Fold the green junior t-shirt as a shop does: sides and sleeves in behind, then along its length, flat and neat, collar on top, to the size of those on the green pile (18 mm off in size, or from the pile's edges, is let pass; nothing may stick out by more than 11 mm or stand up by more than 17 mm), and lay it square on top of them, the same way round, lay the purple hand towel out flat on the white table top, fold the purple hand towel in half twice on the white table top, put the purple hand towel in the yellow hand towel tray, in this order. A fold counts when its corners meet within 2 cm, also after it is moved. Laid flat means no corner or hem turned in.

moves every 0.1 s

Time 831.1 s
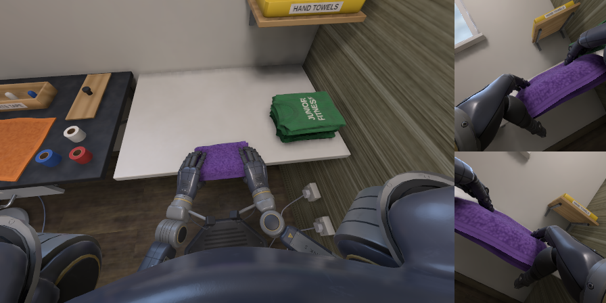C559 R515641320479570568490429570096t515488623i521606624m504607625r487607622l472601604e588609218 L477641316524568569499571430096t515512623i521396625m504393625r488393621l472396602e443608190 E494560

R499501503i501499500 L500501503
Lr500501501
Li500496499
hold
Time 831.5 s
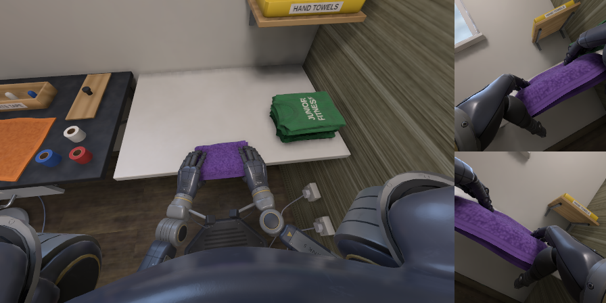C559 R515641321480570568491429570096t515488623i521606624m504606625r487607622l472601604e588610218 L477641316524568569499571430096t515512623i521396625m504393625r488392622l472396602e443608190 E494560

R500500500m500499501
hold
Ri500499500 Li500501501m499501500r500502500
hold
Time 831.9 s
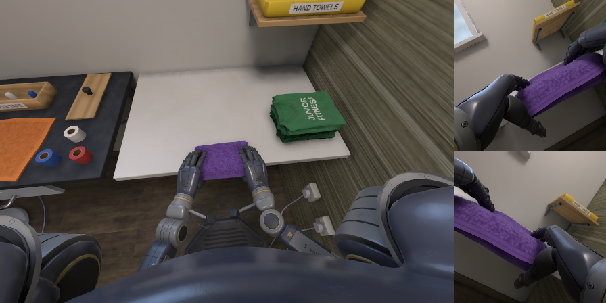C559 R515641321479570568490429570096t515488623i522605624m504606626r487607622l472601604e588609218 L477641316524568569499571430096t515512623i521393624m504393625r488393622l472396602e443608190 E494560

Ri500498501
Ri499496501 Lm500501500
Ri499494502 L499500500
Ri499494502
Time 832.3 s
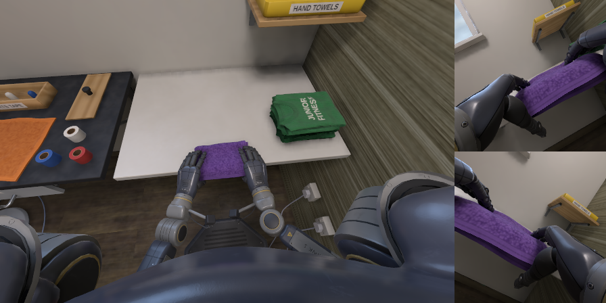C559 R515641321479570568490429570096t515488623i521603625m504606626r487607622l472601604e588609218 L477641316524568569499571430096t515512623i521395625m504394625r488393621l472396602e443608190 E494560

Ri500494502
Ri500494501 Li500498499
Rm499499500
Ri499495501
Ri499495501 Li500497499r499501501
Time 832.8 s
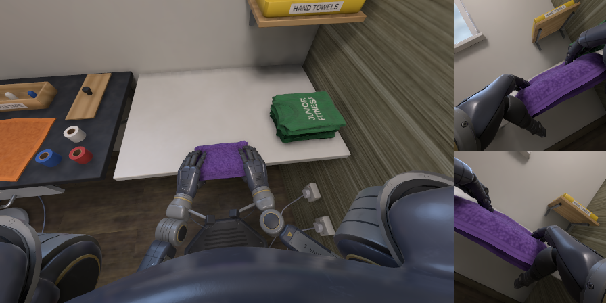C559 R515641321479570569491429570096t515488623i521601625m504606626r487607622l472601604e588609218 L477641316524568569499571430096t515512623i521396625m504394625r488393621l472396602e443608190 E494560

Ri499494502 Li500496499
Ri500493502l500503498
Rm500500499 Li500499500
Ri500493501 Li500501500
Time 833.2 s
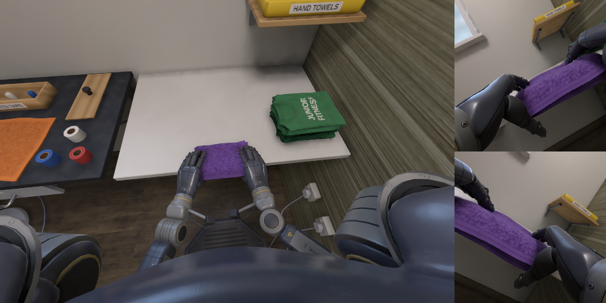C559 R515641321479570569490429570096t516488623i521599626m504606625r487607622l473601604e588609218 L477641316524568569499571430096t515512623i521392624m504393625r487393622l472396602e443608190 E494560

hold
Rm500501500
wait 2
Li500496499r500501500
Ri500493502
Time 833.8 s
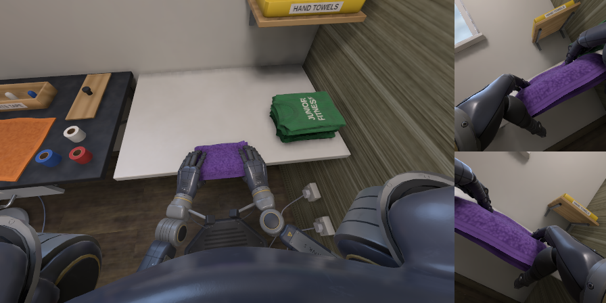C559 R515641321479570569491429570096t516488623i521599626m504607625r487607622l473601604e588609218 L477641316524568569499571430096t515512623i521397625m504394625r487393622l472396602e443608190 E494560

Li500496499
hold
Ri499493501 Li500499500m499501501
Ri499494501 Li500501500
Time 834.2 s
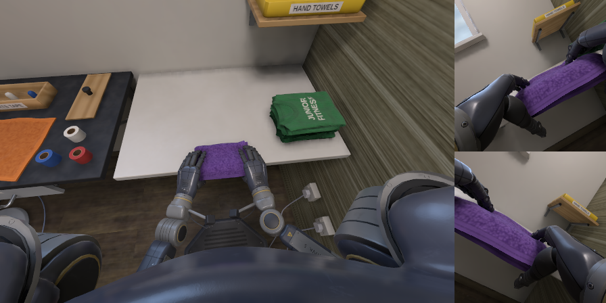C559 R515640321479570569491429570096t516488623i521598626m504607625r487607622l473601604e588609218 L477641316524568569499571430096t515512623i521393624m504393625r487393622l472396602e443608190 E494560

Ri499495501 Lr500502500
hold
Lm500501500
Ri500495501 Li500496499r500501500
Ri500496501
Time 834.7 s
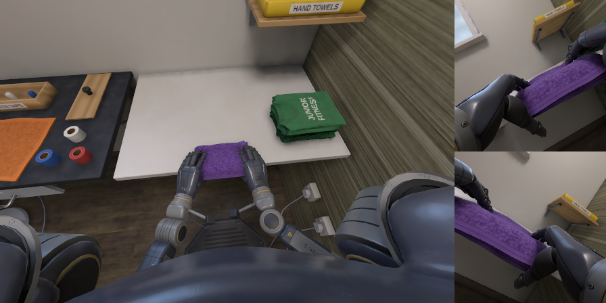C559 R515640321479570569491429570096t516488623i521599626m504607625r487607622l473601604e588609218 L477641316524568569499571430096t515512623i521397625m504394626r487394621l472396602e443608190 E494560

Li500496499
Li500497499
Ri500497500 Li500499500m500501500
Lr500501501
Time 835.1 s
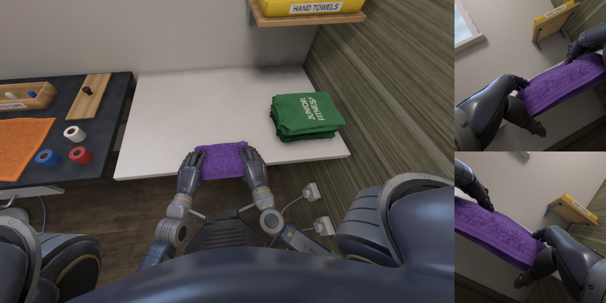C559 R515640321479570569491429570096t516488623i521599626m504607625r487607622l473601604e588609218 L477641316524568569499571430096t515512623i521393624m504394626r488393621l472396602e443608190 E494560

hold
Lr500501501
Ri499496501m500499501 Lm500501500
Ri499495501
hold
Ri499494501m501499500
Ri499493502
hold
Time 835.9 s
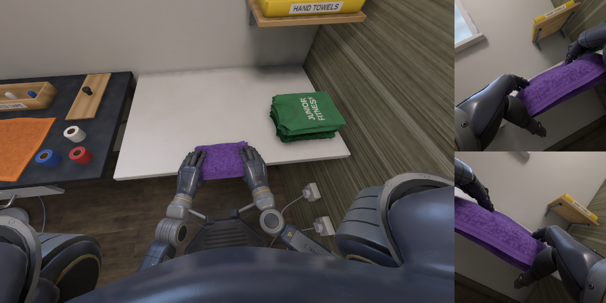C559 R515641321479570569491429570096t516488623i520599626m504606625r487607622l473601604e588609218 L477641316524568569499571430096t515512623i521393624m504394625r488393622l472396602e443608190 E494560

Ri500492502
hold
Ri500494501
Rm499500500 Lm499501500
hold
R500502500 L500501501i500501500
R500502501 L500501502
R500502502 L500501503
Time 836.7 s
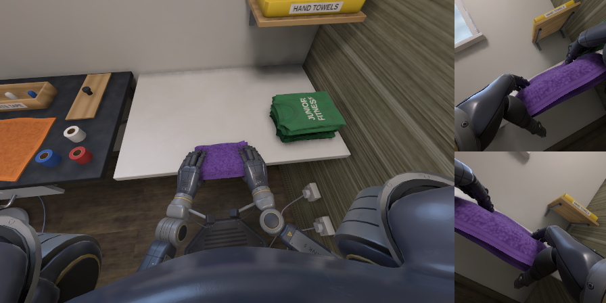C559 R515640321479570569491429569096t516488623i521598626m504606625r487607622l473601604e588610219 L477641317524568569499571430096t515512623i521394624m504394625r488393622l472396602e443609191 E494560

R500502504 L499501504m500501500
R499502505i499495501 L499501505r500501500
R499503505 L499501505
R500503505 L499501505
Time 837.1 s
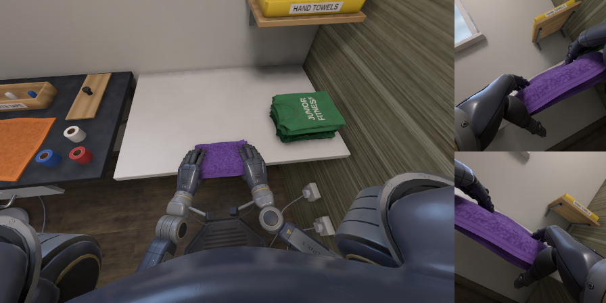C559 R515640323479570569491429569096t516488623i520598626m504606625r487607622l473601604e587611219 L477641318524568569499571430096t515512623i521394624m504394625r488393622l472396602e443610192 E494560

R500502506 L499501505
R500502506i500496501 L500501505r499500500
R500503505 L500501505
R500503504 L499501505m500500501
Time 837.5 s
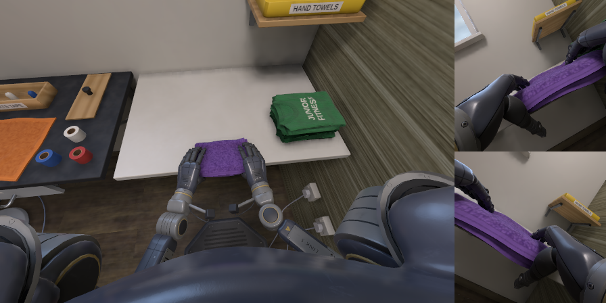C559 R515641325479570569491429569096t516488623i521598626m504606625r487607622l473601604e586612220 L477641320524568569499571430096t515512623i521394624m504394625r487393621l472396602e444611194 E494560

R500502504 L499501504
Lr500501500
Ri500496501
hold
Ri500497500
Lm499501500
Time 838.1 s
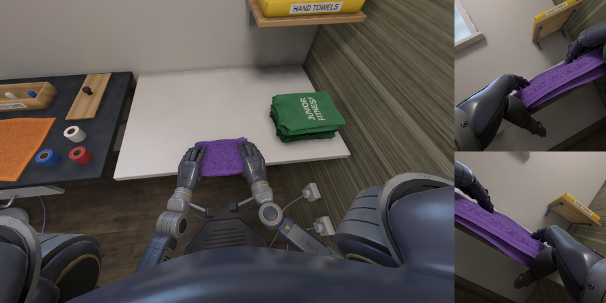C559 R515640326479570569491429569096t516488623i521599626m504606625r487607622l473601604e585612220 L477641321524568569499571430096t515512623i521394624m504393626r487393621l472396602e444612194 E494560

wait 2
Ri500496501
Ri500495501m501500500 Lr500502501
Lm500501500
Ri499494502
Ri499493502
hold
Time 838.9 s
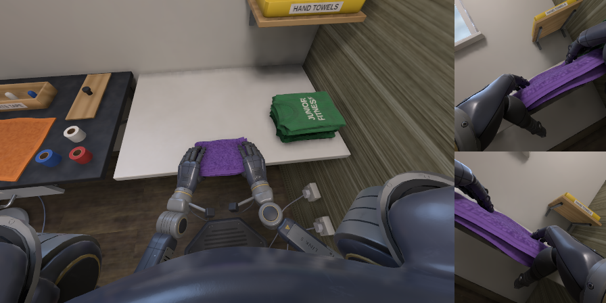C559 R515640326479570569491429570096t516488623i521598626m504606625r487607622l473602604e585612220 L477641321524568569499571430096t515512623i521394624m504394625r487393622l472396602e444612194 E494560

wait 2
Ri499495501
hold
Ri500496501
hold
Ri500497500
hold
Ri500498500
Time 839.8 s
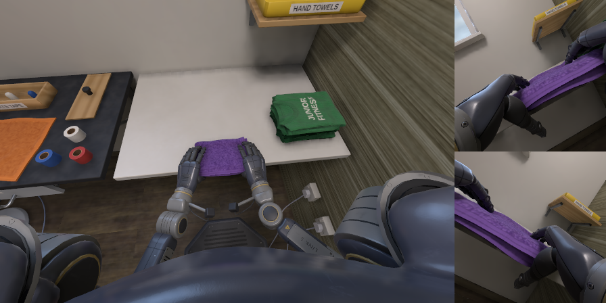C559 R515641326479570569491429570096t516488623i521599626m505606625r487607622l473602604e585612220 L477641321524568569499571430096t515512623i521394624m504394625r487393622l472396602e444612194 E494560

hold
R500502500i499496501m499500500
hold
Ri499495501
hold
Ri500494501
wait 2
Ri500493502
Lm499501500
Rm500499500
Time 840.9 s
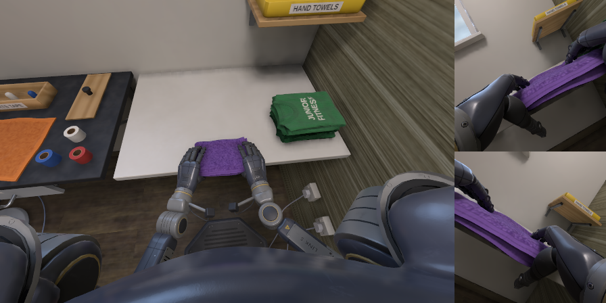C559 R515640326479570569491429569096t516488623i521598626m504607625r487607622l473602604e585612220 L477641321524568569499571430096t515512623i521394624m504393625r487393622l472396602e444612194 E494560

hold
hold
Ri499495501
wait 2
Ri500496500
Ri500497500
Lr501501501
Ri500496501
R500501501i500495501 L500500501500500500500m500501501
